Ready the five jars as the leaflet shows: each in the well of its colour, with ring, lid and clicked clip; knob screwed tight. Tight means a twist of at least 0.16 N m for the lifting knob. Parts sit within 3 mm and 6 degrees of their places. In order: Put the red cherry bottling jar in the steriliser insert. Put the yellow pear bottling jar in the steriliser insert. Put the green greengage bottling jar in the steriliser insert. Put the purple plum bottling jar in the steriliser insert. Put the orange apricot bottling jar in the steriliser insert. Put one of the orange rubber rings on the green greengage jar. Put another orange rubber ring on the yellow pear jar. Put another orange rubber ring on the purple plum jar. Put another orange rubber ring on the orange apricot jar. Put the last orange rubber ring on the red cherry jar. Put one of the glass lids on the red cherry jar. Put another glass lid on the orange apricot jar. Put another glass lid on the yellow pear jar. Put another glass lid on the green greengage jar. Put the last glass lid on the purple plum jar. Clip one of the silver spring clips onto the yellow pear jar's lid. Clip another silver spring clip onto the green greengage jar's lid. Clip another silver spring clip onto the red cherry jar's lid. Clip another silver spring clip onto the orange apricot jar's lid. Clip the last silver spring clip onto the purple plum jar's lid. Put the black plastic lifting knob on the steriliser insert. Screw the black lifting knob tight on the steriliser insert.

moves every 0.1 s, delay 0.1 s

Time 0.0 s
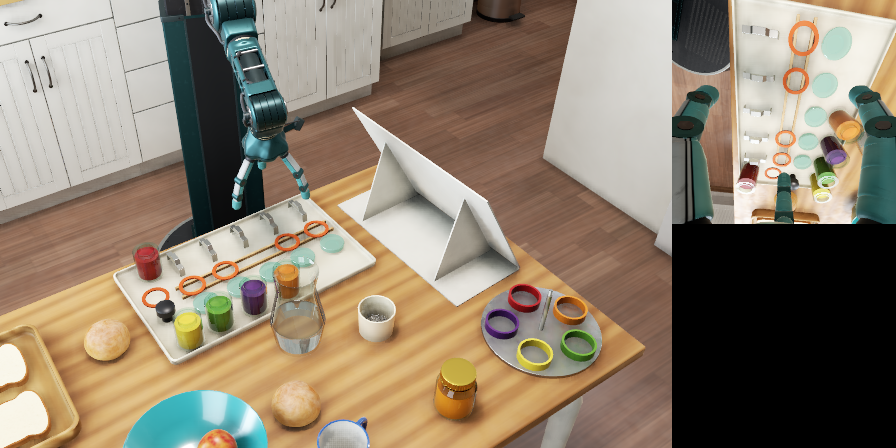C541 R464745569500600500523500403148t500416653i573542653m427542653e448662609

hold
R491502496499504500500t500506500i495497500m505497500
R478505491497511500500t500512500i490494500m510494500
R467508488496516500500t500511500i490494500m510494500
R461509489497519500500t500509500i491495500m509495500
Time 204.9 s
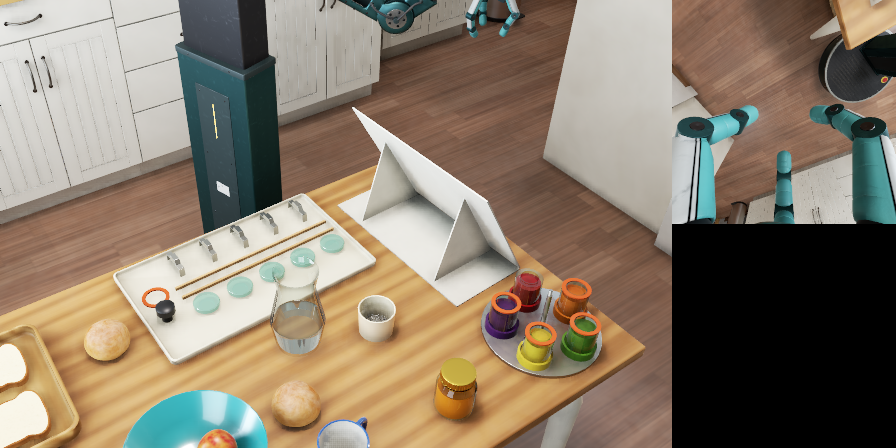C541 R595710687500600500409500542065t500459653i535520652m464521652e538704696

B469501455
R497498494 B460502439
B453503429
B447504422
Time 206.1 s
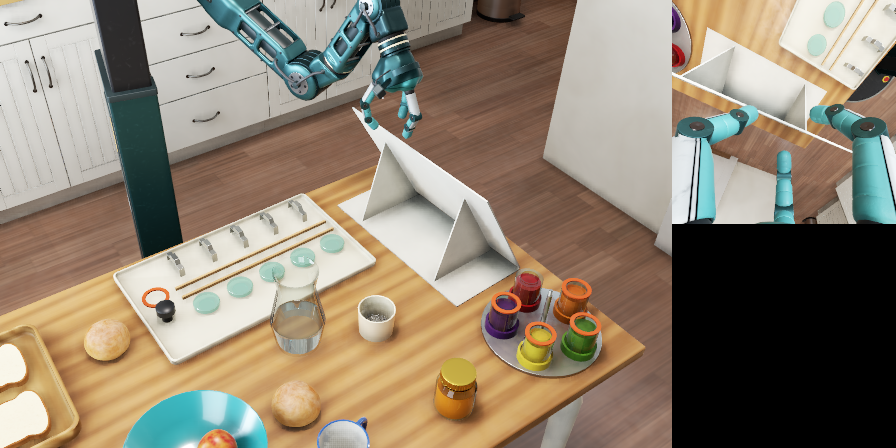C541 R531710578500600500444500583065t500459653i535520652m464521652e486704615

B479502477
R503501503 B490502490
R504501503500499501500
hold
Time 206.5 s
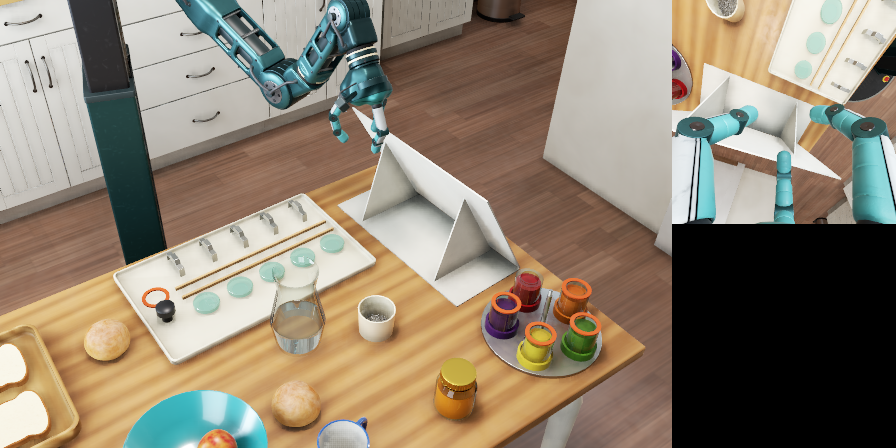C541 R515710565501600500452500587065t500459653i535520652m464521652e474704606

hold
hold
hold
hold
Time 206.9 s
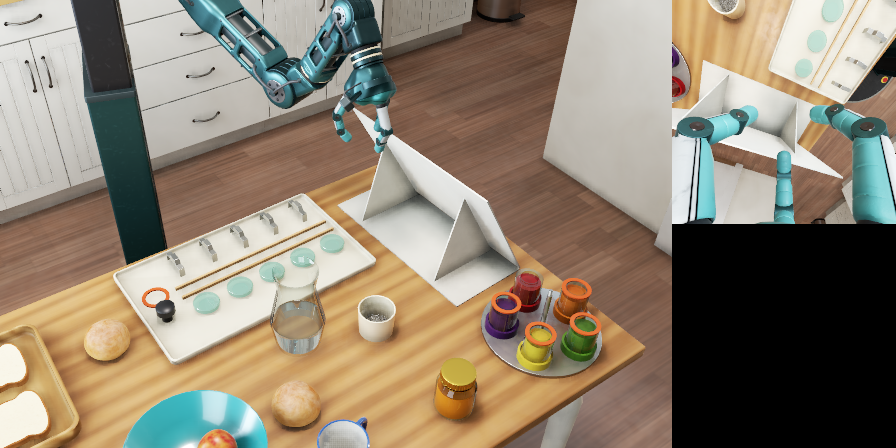C541 R517710566500600500451500587065t500459653i535520652m464521652e475704606

hold
hold
R491506496500502500500 B500500500
R479512490500505500500
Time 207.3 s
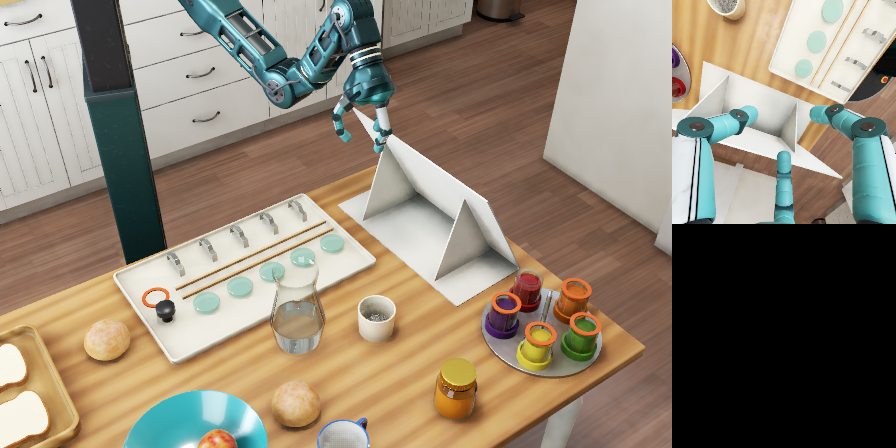C541 R517710566500600500451500587065t500459653i535520652m464521652e475704606

R466519485500508500500
R460522482500510500500
R456524482500511500500
R454524482500511500500
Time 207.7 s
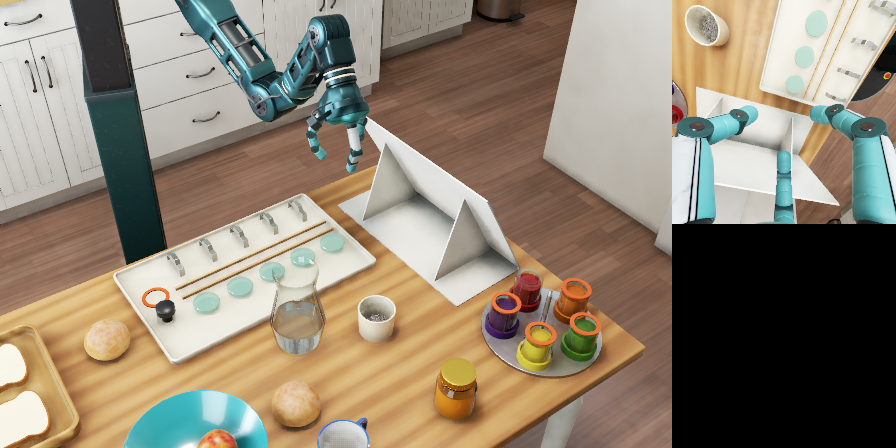C541 R502718559500600500462500593065t500459653i535520652m464521652e467711604

R453524483500511500500
R453523482500511501500
R454523482500511501500
R454524483500511501500
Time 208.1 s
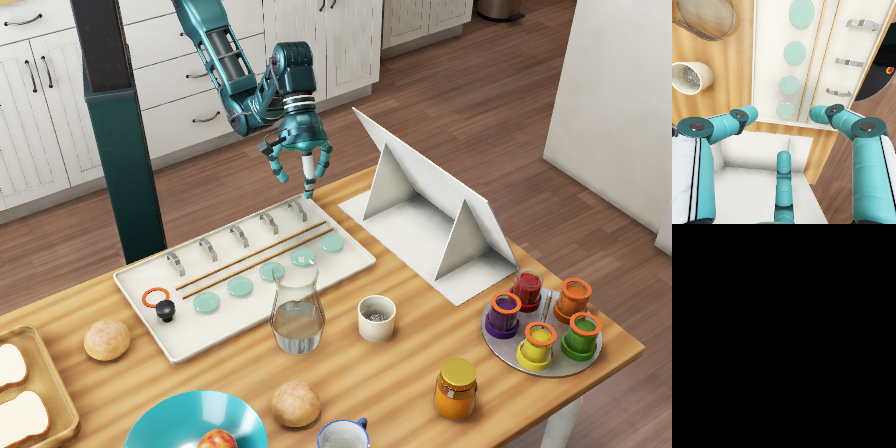C541 R485727552500600500476500597065t500459653i535520652m464521652e454720603

R454524483500511500500
R454523482500511500500
R454523482499512501500
R454523482499512501500
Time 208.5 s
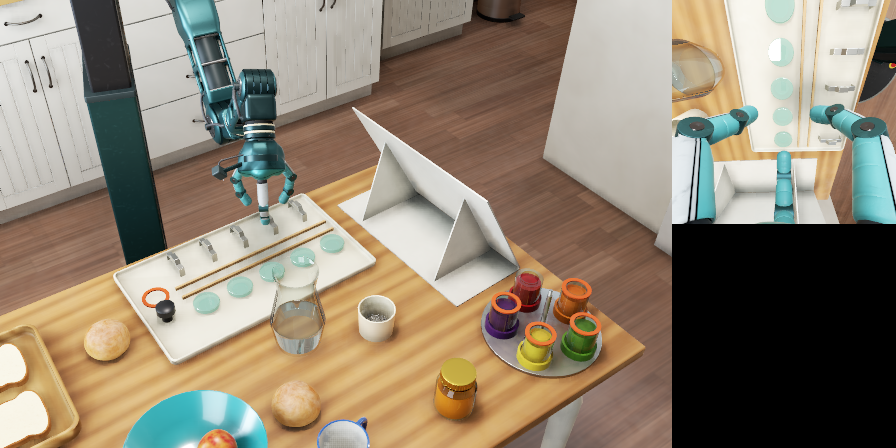C541 R463739543500600501494499600065t500459653i535520652m464521652e441726603

R454523482500511500500
R453523482500511500500
R454523482499511500500
R454523482499511501500
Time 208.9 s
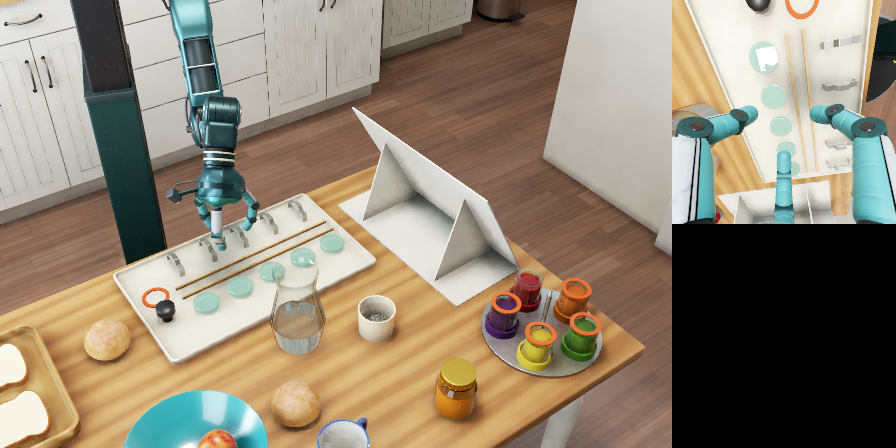C541 R443749535500600501511499599065t500459653i535520652m464521652e431729603

R454523482500511501500
R454523481500511501500
R455522481499511500500
R458521483499511500500
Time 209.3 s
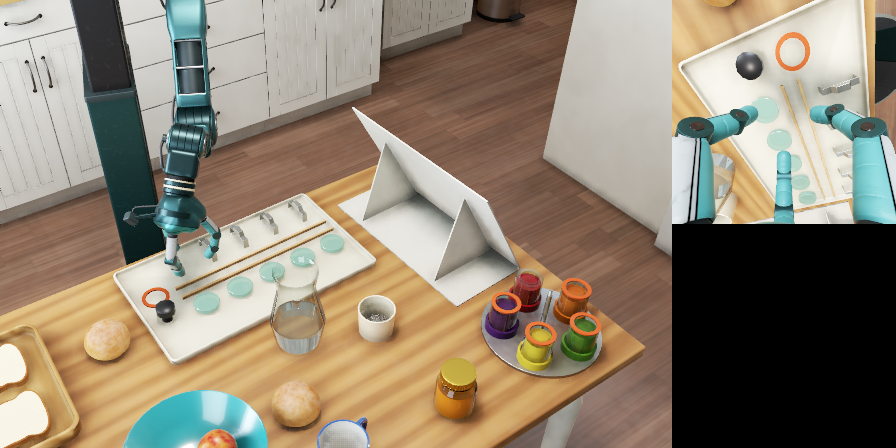C541 R426757527500600501525499597065t500459653i535520652m464521652e423730602

R466517487499508501500
R476511490499506501500
R488505495
hold
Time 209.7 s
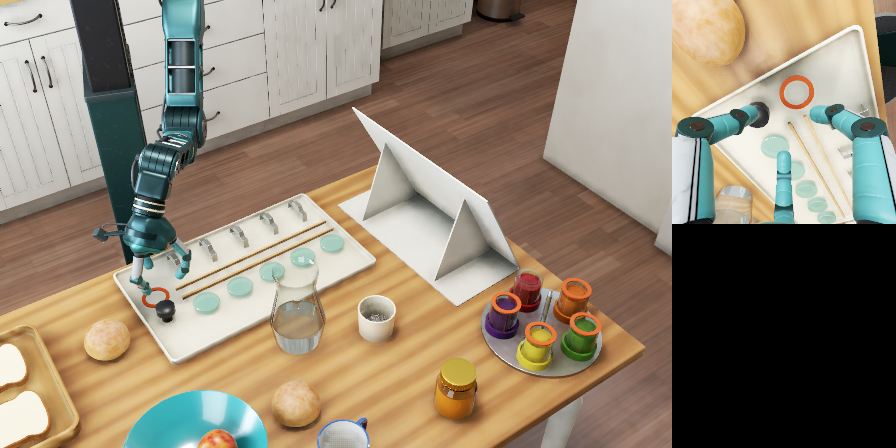C541 R410765521500600501538499593065t500459653i535520652m464521652e417728600

hold
R500500500
Ri501500500
R500500500t500493502i506503502m494503502
Rt500480503i518510503m482510503
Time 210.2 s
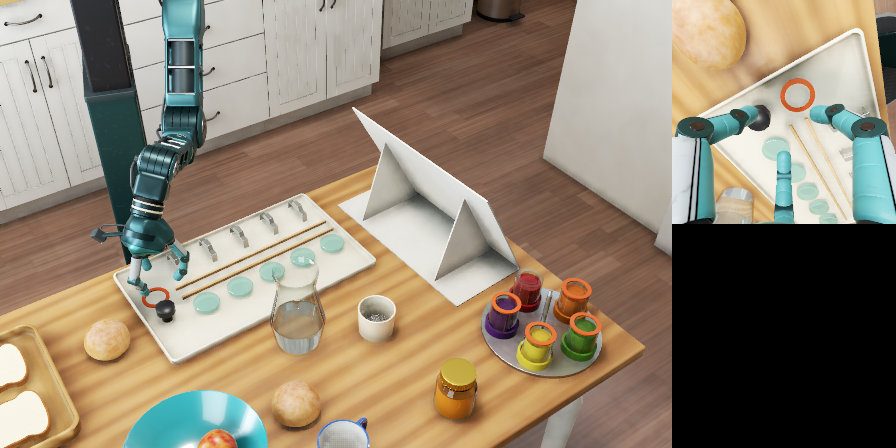C541 R410765521500600500538500593065t500459653i535520652m464521652e417728600

Rt500466502i529517502m471517502
Rt500468498i531518498m470518498
Rt500477497m479512497
Rt500489497
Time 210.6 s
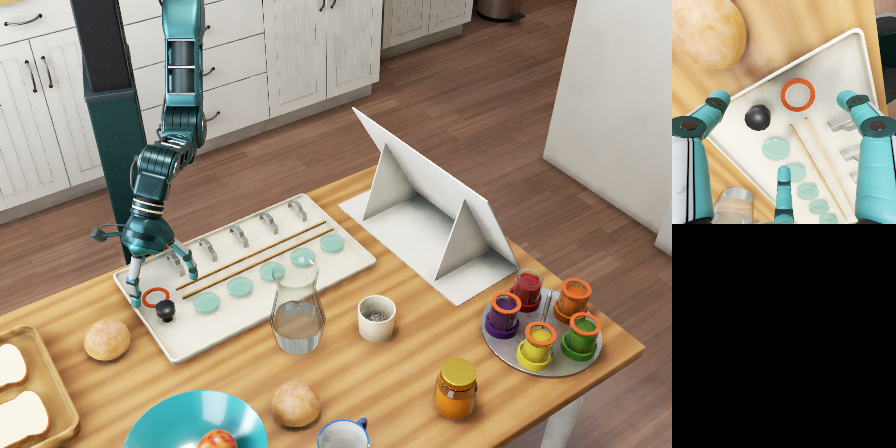C541 R410765521500600500538500593137t500423654i567539654m433538654e417728600

Rt500495499
hold
hold
R500508500t500506500i498499500m502499500
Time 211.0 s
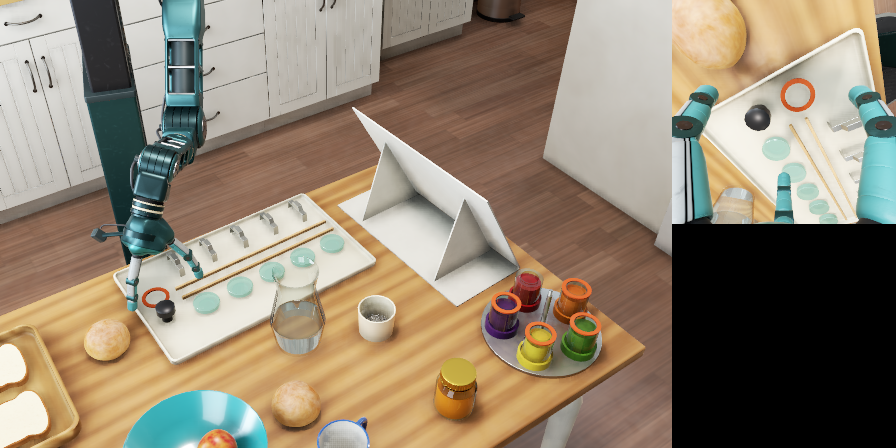C541 R410765521500600500538500593148t500415653i573542653m427542653e417728600

R500516500t500513500i493496500m507496500
R500519500i490494500m510494500
R500516500t500509499i490494499m509495499
R500509500t500506499i491495499m509495499
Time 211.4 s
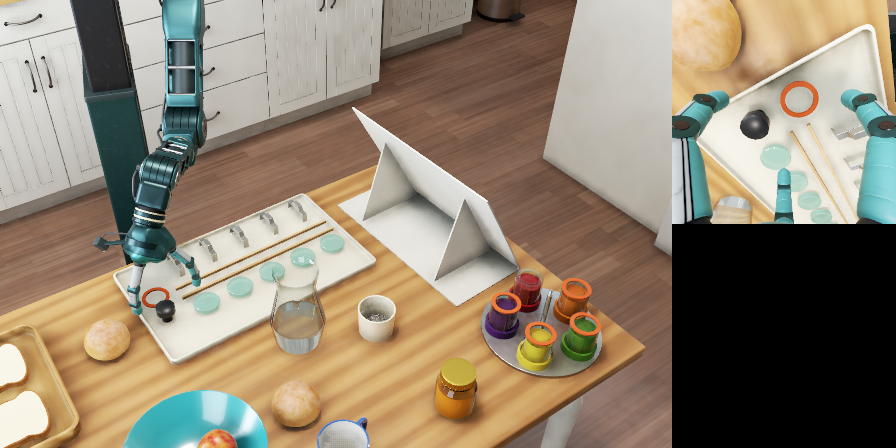C541 R410771521500600500538500593130t500428653i564537653m436537653e417729601

R500503501t500505500i490494500m509495500
Rt500505500i489494500m510494500
Rt500506500i489494500m510494500
Rt500507500i489494500m510494500
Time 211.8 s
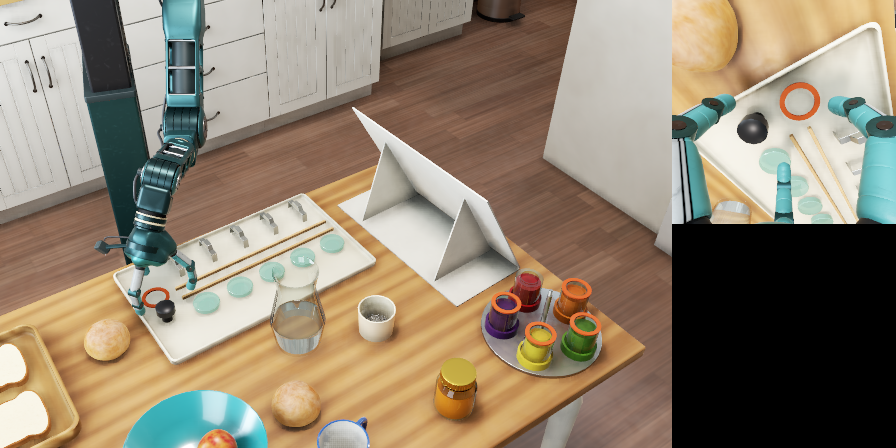C541 R410773521500600500538500593107t500435652i552530652m447530653e417729602

Rt500508500i489494500m510494500
Rt500508500i489494497m510494499
Rt500509500i490494492m510494495
Rt500509500i490494487m510494490
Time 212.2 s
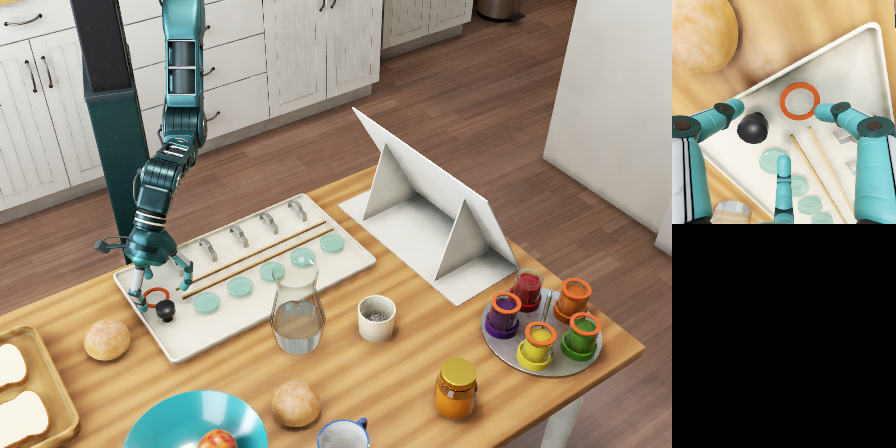C541 R410773521500600500538500593085t500443652i540523652m458524652e417729602

Rt500510500i489494487m511494485
Rt500512494i490494492m510494489
Rt500512490i490495497m510494494
Rt500511486i491495499m509495498
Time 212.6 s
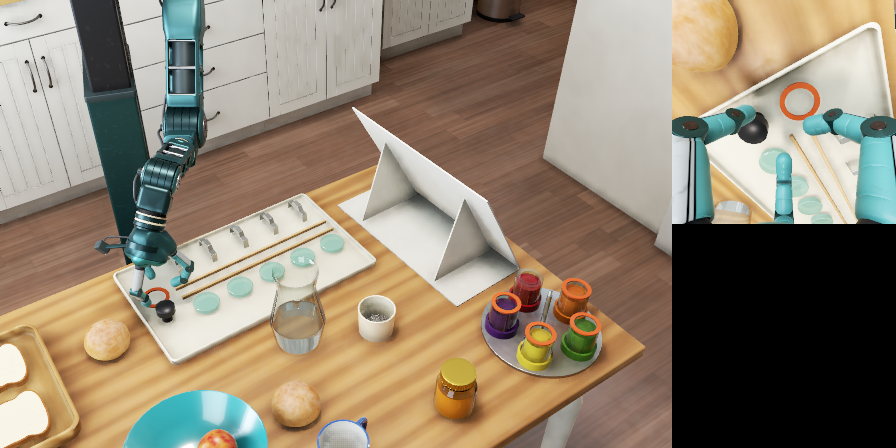C541 R410773521500600500538500593051t500459649i525514637m473516637e417729602

Rt500511489i495497499
R499503499t500509494i495497500m505497500
R499510499t500507498m504498500
R499518499t500506500i498499500
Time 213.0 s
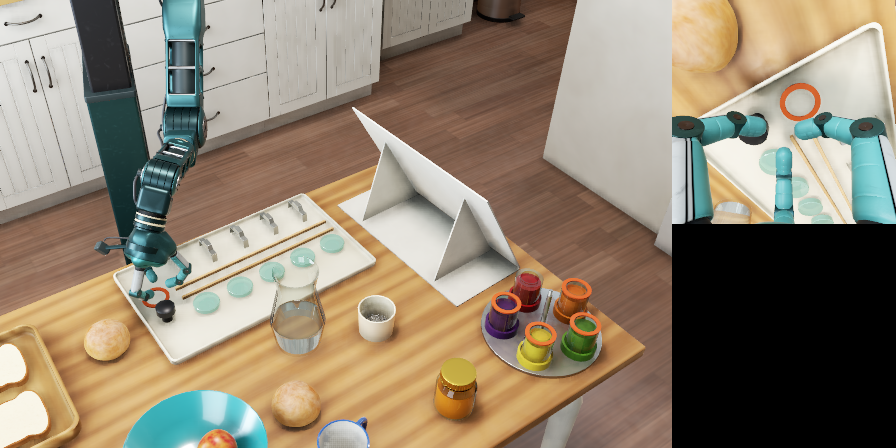C541 R410774521500600500538500593030t500472637i518510637m481511637e417729602

R499526500t500505500m502499500
R499529500t500506500
R500524500t500501499i499499499m501499499
R500516500t500503498i495497497m506497497
